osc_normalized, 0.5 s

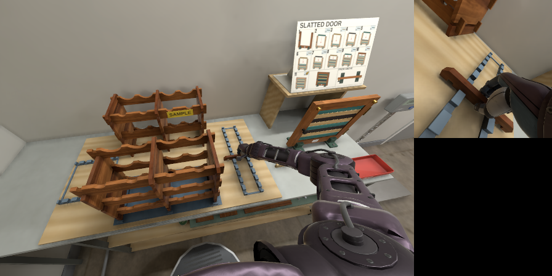R 521 -326 835, 0 0 -100, 100 -9 0, 7, tips 13 30 104, 19 50 104, 7 49 105, -8 33 53, -18 33 48. Base. Head -15 49. Camera 126 -24 1525, 63 -17 -76, -26 -96 0

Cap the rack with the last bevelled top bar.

[0.005, 0.001, 0.058, 0.000, 0.000, 0.000, 1.00, 0.000, 0.000, 0.000, 0.000, 0.000, 0.000, 0.000, 0.000, 0.000, 0.001, -0.001, -0.019, -0.001, 0.000, -0.019, 0.000, 0.000, 0.000, 0.000, 0.000]
